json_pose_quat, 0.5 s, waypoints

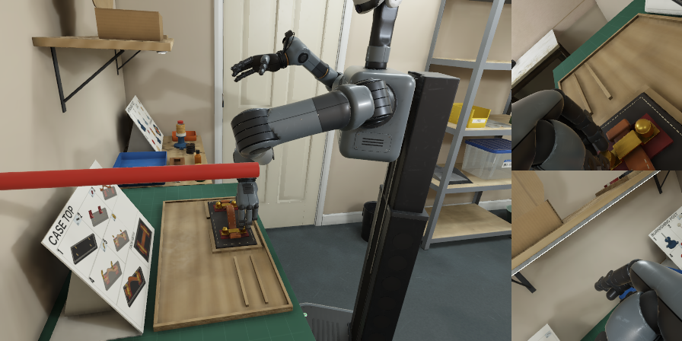R 461 -119 1330, 35 85 -40, 91 -40 -5, 96, tips 17 -13 122, 29 106 123, 6 107 125, -18 107 121. L 400 158 878, 0 2 -100, 37 -93 -2, 4, tips 16 -38 123, 25 -58 124, 6 -58 125, -13 -40 63. Base. Camera 218 1036 1440, 15 -91 -38, -98 -19 5
{"right": {"position": [0.461, -0.119, 1.330], "rotation": [0.317, -0.708, -0.445, -0.448], "gripper": 0.096, "thumb": [0.017, -0.013, 0.122], "index": [0.029, 0.106, 0.123], "middle": [0.006, 0.107, 0.125], "ring": [-0.018, 0.107, 0.121]}, "left": {"position": [0.400, 0.158, 0.878], "rotation": [0.008, -0.982, -0.190, 0.000], "gripper": 0.004, "thumb": [0.016, -0.038, 0.123], "index": [0.025, -0.058, 0.124], "middle": [0.006, -0.058, 0.125], "ring": [-0.013, -0.040, 0.063]}, "base": [0.000, 0.000, 0.000]}

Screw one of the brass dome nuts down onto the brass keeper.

{"right": {"position": [0.461, -0.118, 1.330]}, "left": {"position": [0.403, 0.159, 0.878], "rotation": [0.004, -0.825, -0.565, -0.001], "gripper": 0.014, "thumb": [0.016, -0.031, 0.123], "index": [0.025, -0.062, 0.125], "middle": [0.006, -0.062, 0.125], "ring": [-0.013, -0.040, 0.065]}}
